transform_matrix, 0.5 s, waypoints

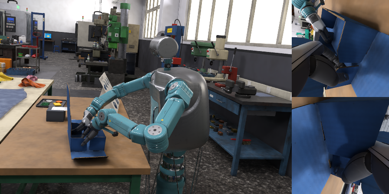R 585 -86 24, 77 2 -64, -6 100 -5, 0, tips 17 45 120, 21 58 123, 4 57 122. L 524 156 49, 54 5 -84, -9 100 0, 6, tips 14 -36 124, 21 -57 126, 4 -58 125. Base. Camera 507 1492 577, -20 -96 -20, -98 18 9
right matrix: -0.638 -0.062 0.768 0.585 -0.075 0.997 0.019 -0.086 -0.767 -0.046 -0.640 0.024; gripper: 0.000; thumb: 0.017 0.045 0.120; index: 0.021 0.058 0.123; middle: 0.004 0.057 0.122
left matrix: -0.835 -0.094 0.543 0.524 -0.081 0.996 0.049 0.156 -0.545 -0.003 -0.839 0.049; gripper: 0.006; thumb: 0.014 -0.036 0.124; index: 0.021 -0.057 0.126; middle: 0.004 -0.058 0.125
base: 0.000 0.000 0.000

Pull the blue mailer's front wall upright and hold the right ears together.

right matrix: -0.610 -0.063 0.790 0.585 -0.078 0.997 0.019 -0.089 -0.788 -0.050 -0.613 0.014; thumb: 0.018 0.056 0.115; index: 0.021 0.049 0.120; middle: 0.004 0.055 0.122
left matrix: -0.837 -0.099 0.538 0.525 -0.084 0.995 0.051 0.155 -0.541 -0.002 -0.841 0.050; gripper: 0.023; thumb: 0.015 -0.027 0.124; index: 0.021 -0.066 0.125; middle: 0.004 -0.066 0.125
